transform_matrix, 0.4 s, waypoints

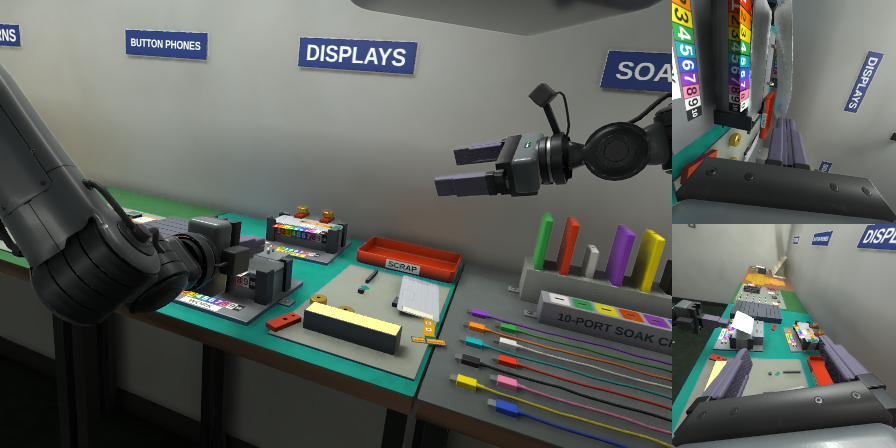R 173 -89 250, 69 68 -26, 72 -58 38, 94. L 197 206 111, 83 -55 -10, 8 -6 100, 0. Base. Camera -428 224 316, 94 -22 -25, -19 -98 10
right matrix: -0.106 0.720 0.686 0.173 0.450 -0.580 0.679 -0.089 0.886 0.381 -0.263 0.250; gripper: 0.094
left matrix: 0.554 0.082 0.828 0.197 0.832 -0.056 -0.552 0.206 0.001 0.995 -0.100 0.111; gripper: 0.000
base: 0.000 0.000 0.000

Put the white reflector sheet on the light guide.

left matrix: 0.555 0.082 0.828 0.197 0.832 -0.056 -0.552 0.207 0.001 0.995 -0.100 0.090
